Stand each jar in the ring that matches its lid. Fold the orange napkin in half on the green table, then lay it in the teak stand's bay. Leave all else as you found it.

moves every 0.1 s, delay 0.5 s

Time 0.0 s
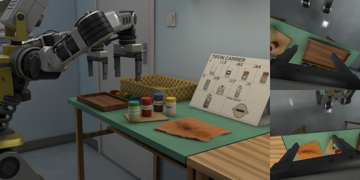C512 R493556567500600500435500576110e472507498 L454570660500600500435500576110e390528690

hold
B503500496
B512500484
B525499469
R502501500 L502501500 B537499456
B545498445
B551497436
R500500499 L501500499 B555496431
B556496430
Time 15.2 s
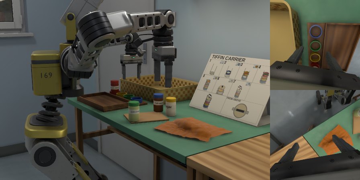C512 R523556540500600500477500597110e474507488 L496579700499600500408500462073e431536733

L530502457500497499500
L530502458500497499500
L529502458500496500500
L529503458500496500500
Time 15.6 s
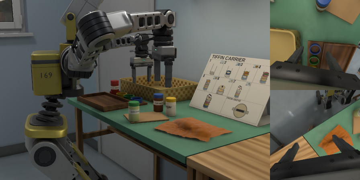C512 R523556540500600500477500597110e474507488 L510580681500600500410500456073e453535728

L529503459500497499500
L527502462499497499500
L524501467499497499500
L520501473500497499500
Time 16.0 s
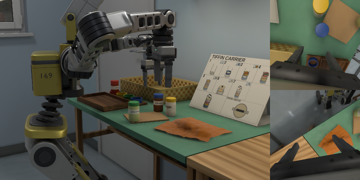C512 R523556540500600500477500597110e474508488 L523581662499600500413500451073e472533716

L514501480
L509501487500499500500
L505501493
hold
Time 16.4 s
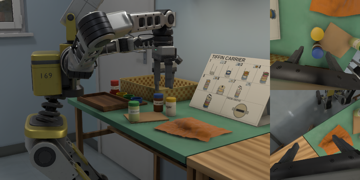C512 R523556540500600500477500597110e474507488 L535582644499600500416499446073e487533700

hold
hold
L500505501
L500511500
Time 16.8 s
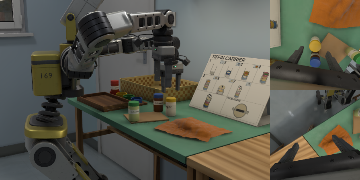C512 R523556540500600500477500597110e474508488 L541583636499600500417500444073e492533689

L500518500
L500523500
L500526500
L500525500
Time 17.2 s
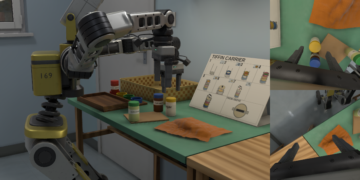C512 R523556540500600500477500597110e474508488 L541583636500600500417500444073e492533688

L500519500
L500512500500500499460
L500507500500500500460
L500503500500500500460
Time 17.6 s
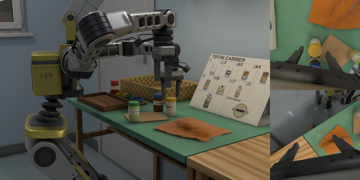C512 R523556540500600500477500597110e474508488 L541592636499600500417500444073e493536689

L500501500500500500490
L500501500500500500490
L500501500500500500490
hold
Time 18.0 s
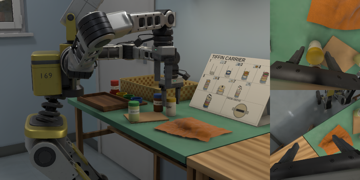C512 R523556540500600500477500597110e474508488 L541599636500600500417500444052e493541689

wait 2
L500495500
L500488500
L500478500
L500470500
L500462500
L499457500
L497457504
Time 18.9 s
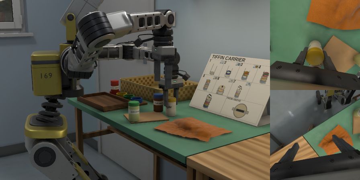C512 R523556540500600500477500597110e474508488 L541599636500600500417500444047e493541689

L494461509
L487473520
L479486529
L474497536
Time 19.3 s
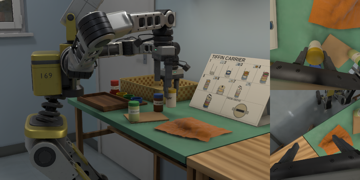C512 R523556540500600500477500597110e474508488 L541586636500600500417500444047e492535689

L472503540e472502540
L471506541e469502538
L471506541
L471506540
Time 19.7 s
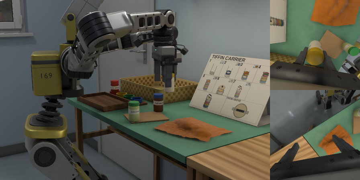C512 R523556540500600500477500597110e474508488 L538570640500600500417500444047e490527693

L471506540
L472506541
L472505541
L471505541
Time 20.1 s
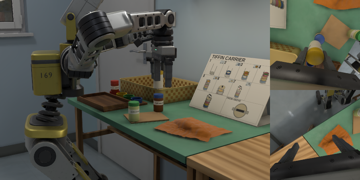C512 R523556540500600500477500597110e474507488 L526571658500600500417501444047e477528710

L471506541
L471506540
L471505540
L471505541
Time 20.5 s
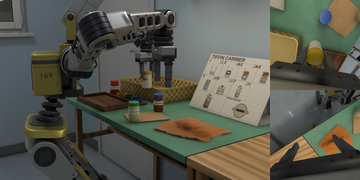C512 R523556540500600500477500597110e474507488 L513573676500600500417501444047e461531724

L472505541
L473506539
L475507536
L479510529
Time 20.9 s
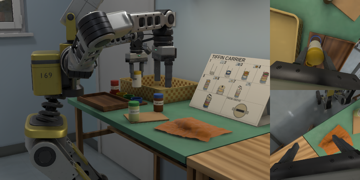C512 R523556540500600500477500597110e474507488 L500576694500600500417500444047e440535732

L484512522
L491513513
L497512505
L499507500
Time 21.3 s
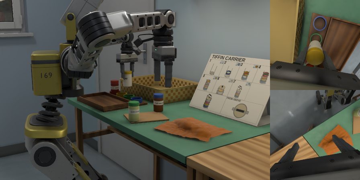C512 R523556540500600500477500597110e474507488 L488579712500600500417500444047e420538733

L500502499
L500500500
hold
L500500500
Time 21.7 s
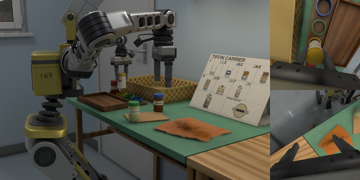C512 R523556540500600500477500597110e474507488 L480584722500600500417500444047e410539732

L501505500
L501512500
L500517500
L499518500
L500516500
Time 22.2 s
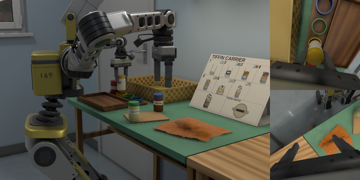C512 R523556540500600500477500597110e474507488 L480586722500600500417500444047e409540732

L500514500
L500507500
L500502500
hold
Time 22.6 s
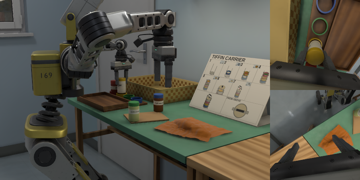C512 R523556540500600500477500597110e474507488 L480591722500600500417500444047e409540732

hold
L500502500500500500514
hold
hold
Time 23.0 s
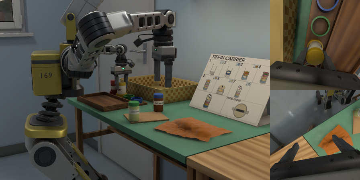C512 R523556540500600500477500597110e474507488 L480596722500600500417500444047e409540732

hold
L500496500
L500490500
L500482500
L500474500
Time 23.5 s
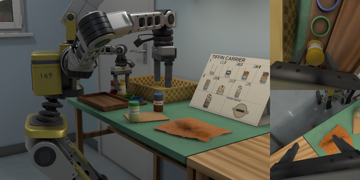C512 R523556540500600500477500597110e474507488 L480597722500600500417500444061e409540732

L500469498500500500513
L501467493
L503473484
L504485471
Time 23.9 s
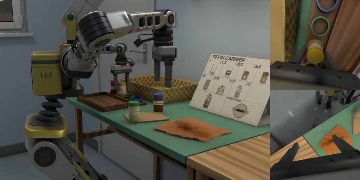C512 R523556540500600500477500597110e474507488 L480594722500600500417500444061e409540732

L506495460
L508500453e525496502
L508502450e530494501
L508503449499500500500e534493500
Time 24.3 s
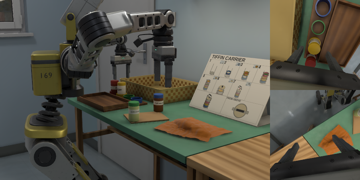C512 R523556540500600500477500597110e474507488 L481580720500600500417501444074e410539732

L508503448
L509502448
L508502449
L508503449
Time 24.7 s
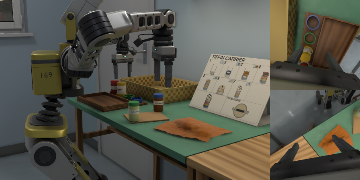C512 R523555540500600500477500597110e474507488 L483578702500600501417500444074e419538733

L508503448
L508503448e552492476
L509503448e551491470
L509502449e548492466
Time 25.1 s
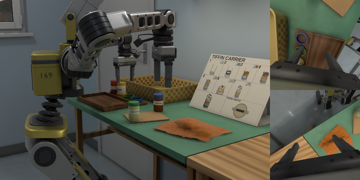C512 R523556540500600500477500597110e474507488 L487579679500600501417500444074e437535732

L508502449e545494460
L508502449e541496457
L508503449e536496456
L508503451
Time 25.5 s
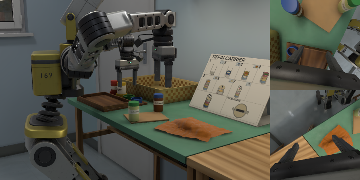C512 R523556540500600500477500597110e474507488 L491581656500600500417500444074e461532724

L507502457
L506502463
L505501471
L503501480
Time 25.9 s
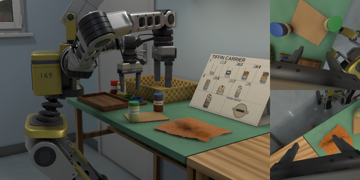C512 R523556540500600500477500597110e474507488 L494582633500600500417500444074e481529706

L502501488
hold
hold
hold
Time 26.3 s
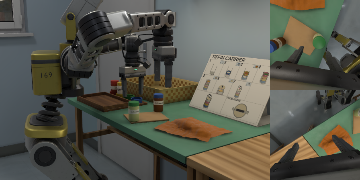C512 R523556540500600500477500597110e474507488 L497583615500600500417500444074e492528688

L500507500
L500515500
L500524500
L500529500
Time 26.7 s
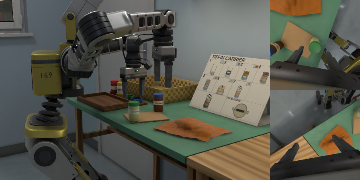C512 R523556540500600500477500597110e474507488 L498583610500600500417500444074e494529682

L500526500
L500518500500500500460
L500509500500500500460
L500503500500500500460
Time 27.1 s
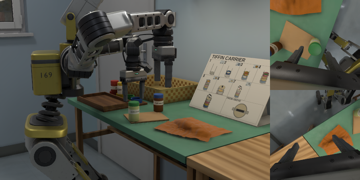C512 R523556540500600500477500597110e474507488 L498587610500600500417500444074e495530682

L500501500500500500490
L500501500500500500490
L500501500500500500490
hold
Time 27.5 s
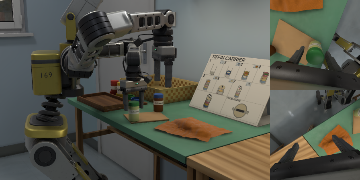C512 R523556540500600500477500597110e474507488 L498597610499600500417500444053e495536682

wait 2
L500495500
L500487500
L500476501
L500470504
L499469514
L498472526
L497482538
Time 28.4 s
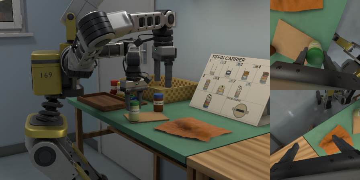C512 R523556540500600500477500597110e474507488 L498596610499600500417500444047e495536682

L497494547
L497500552
L496501553
L495500552
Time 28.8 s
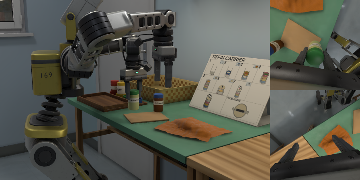C512 R523556540500600500477500597110e474507488 L498584615500600500417500444047e494530685

L496501552e457504540
L496501552e454504536
L496500552e453507531
L497500552e453506525
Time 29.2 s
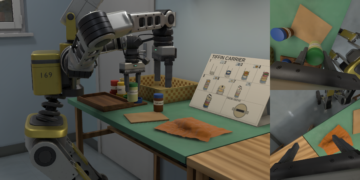C512 R523556540500600500477500597110e474507488 L496581636500600500417500444047e483530704

L497501552
L496501553
L496501553
L496501550
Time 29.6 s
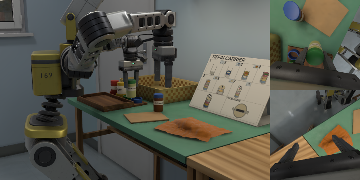C512 R523556540500600500477500597110e474507488 L494581659500600500417500444047e464532721

L497501547
L497503541
L497505533
L499508521
